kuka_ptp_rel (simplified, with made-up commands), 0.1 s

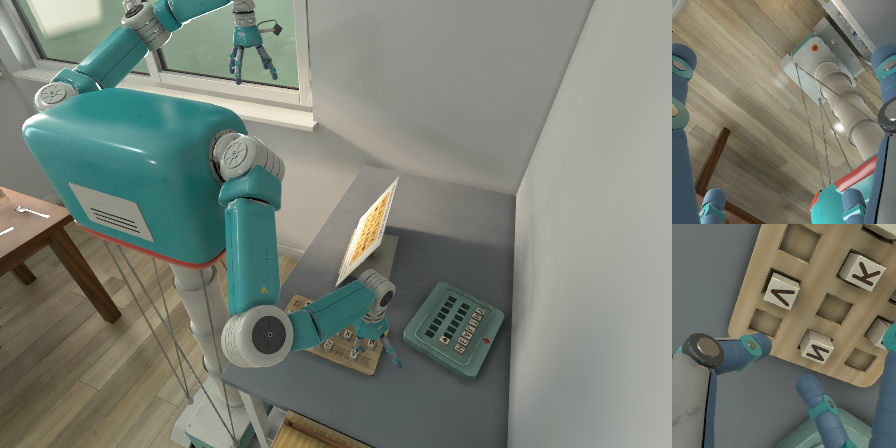R joints -56 29 27 117 48 -76 -2, 7 -539 75, -1 1 -100, 93 -37 -2, 28, tips 0 -20 123, 90 0 114, 0 21 123, -96 0 108. L joints 113 23 -63 69 -71 107 -15, 418 -16 568, 0 0 -100, 0 -100 0, 126, tips 0 73 123, 73 0 123, 0 -73 123, -73 0 123. Torso joints 673. Base. Camera -476 -656 894, 70 30 -65, 39 -92 0

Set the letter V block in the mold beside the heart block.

R: PTP_REL {A1 -0.95, A2 -0.04, A3 -1.90, A4 0.31, A5 -1.14, A6 1.75, A7 -3.00}
R: GRIP(27.7)
